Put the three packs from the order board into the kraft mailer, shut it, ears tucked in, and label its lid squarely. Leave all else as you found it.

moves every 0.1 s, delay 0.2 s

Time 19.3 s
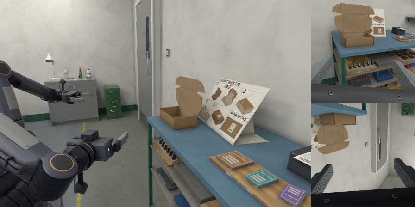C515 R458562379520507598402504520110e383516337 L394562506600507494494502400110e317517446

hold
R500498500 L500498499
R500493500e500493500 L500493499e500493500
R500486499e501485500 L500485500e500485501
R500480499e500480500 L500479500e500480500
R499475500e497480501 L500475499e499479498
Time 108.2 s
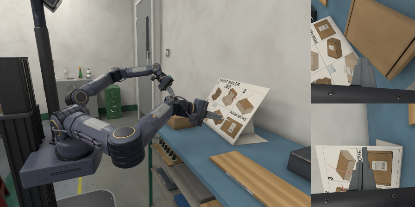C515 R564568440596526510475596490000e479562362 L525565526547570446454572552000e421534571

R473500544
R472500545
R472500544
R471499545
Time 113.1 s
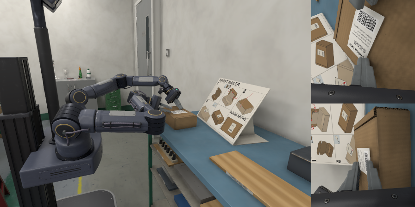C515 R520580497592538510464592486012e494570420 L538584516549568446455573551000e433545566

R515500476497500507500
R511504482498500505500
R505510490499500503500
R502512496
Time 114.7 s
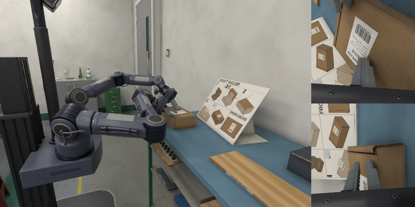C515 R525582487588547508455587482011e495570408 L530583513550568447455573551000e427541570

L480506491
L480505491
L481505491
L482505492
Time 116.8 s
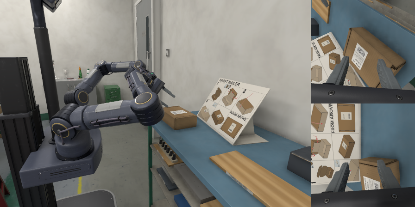C515 R515557464579561507441578480050e488541387 L496557518548570447454572552050e395522577

L500500500
hold
hold
hold
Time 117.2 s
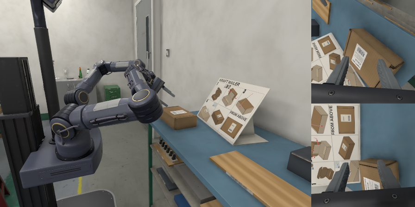C515 R515557464579561507441578480050e488541387 L496557518547570446454572552050e395522577

hold
hold
hold
hold
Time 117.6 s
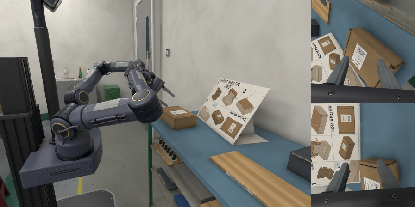C515 R515557464579561507441578480050e488541387 L496557518547570446454572552050e395522577

hold
hold
hold
hold
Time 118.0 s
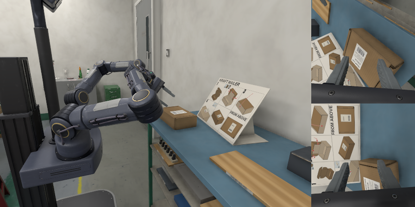C515 R515557464579561507441578480050e488541387 L496557518547570446454572552050e395522577

done
